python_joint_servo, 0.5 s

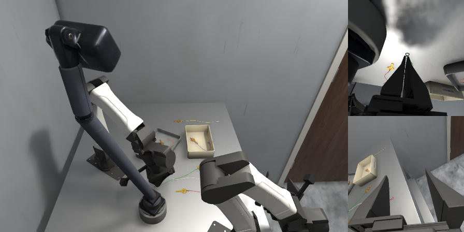R joints -59 -30 162 34 18 120, 288 -342 134, 85 43 -30, 36 -90 -24, 75. L joints 88 -8 132 39 105 42, 85 44 31, 27 -26 -93, 69 73 0, 3. Camera -351 -318 810, 66 43 -61, 55 -83 1
right.servo_j([-1.025, -0.531, 2.820, 0.601, 0.318, 2.094])
right.gripper.move(0.075)
left.servo_j([1.531, -0.133, 2.309, 0.686, 1.831, 0.737])
left.gripper.move(0.003)

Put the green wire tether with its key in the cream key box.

left.servo_j([1.317, -0.095, 2.039, 0.834, 1.706, 0.349])
left.gripper.move(0.000)
